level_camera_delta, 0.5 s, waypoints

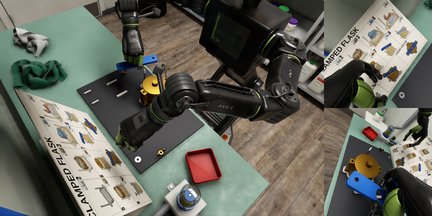R -58 597 627, -3 100 -1, 24 0 -97, 19, tips 17 23 107, 17 70 108, 7 45 63, -10 42 56, -22 42 51. L -36 543 268, 1 100 0, 95 -1 32, 37, tips 15 -21 124, 24 -72 126, 6 -73 126, -10 -40 66, -21 -39 59. Base. Camera 1618, 6 82 57, 100 -7 0

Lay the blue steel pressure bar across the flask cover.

R539493458498575506485t499508498i501490496m500500500r500501499l500500500 L500500500500500500499t500500500i500500500m500500500r500500500l500500499 B500500500
